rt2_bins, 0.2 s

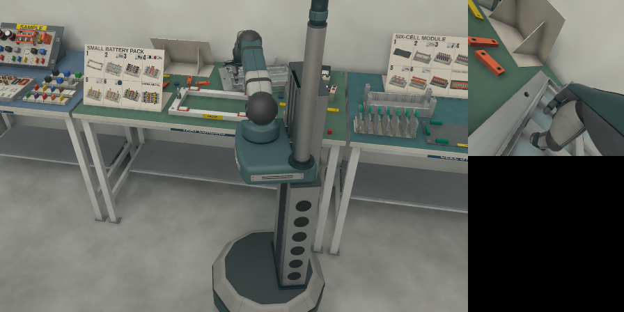R 108 -748 892, -2 -3 -100, 8 -100 2, 27, tips 15 18 124, 15 75 126, 7 44 74. Base. Camera 220 1230 1947, -4 -78 -63, -100 6 -1

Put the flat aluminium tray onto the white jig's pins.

0 130 129 113 126 127 128 184 128 128 128 128 128 128 128 128 128 128 128 128
